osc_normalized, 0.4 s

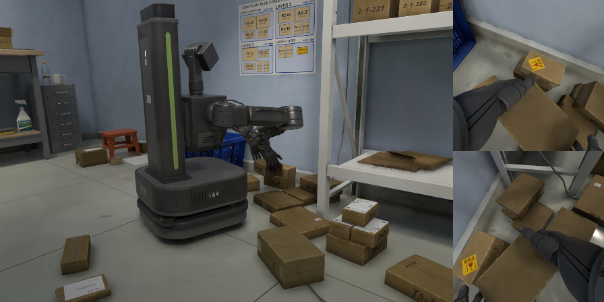R 503 47 205, 40 66 -64, 19 -74 -64, 21, tips 57 74 73, 26 104 95, 5 111 101, -17 104 96, -38 89 83. L 514 103 205, 14 -76 -64, -44 -62 64, 22, tips 58 -74 73, 26 -105 94, 5 -112 100, -17 -105 96, -37 -89 83. Base. Camera -616 -1360 673, 50 84 -22, 85 -52 -3

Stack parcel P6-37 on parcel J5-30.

[-0.111, 0.493, -0.002, -0.007, 0.002, -0.062, 0.85, 0.000, 0.000, 0.000, 0.000, 0.000, 0.000, 0.000, 0.006, 0.002, 0.003, 0.006, 0.005, 0.000, 0.000, 0.000, -0.101, 0.494, 0.000, -0.008, -0.005, -0.049, 0.82, 0.000, 0.000, 0.000, 0.005, 0.006, 0.009, 0.001, 0.001, 0.007, 0.000, 0.000, 0.000, 0.000, 0.000, 0.000, 0.000, 0.000, 0.000]
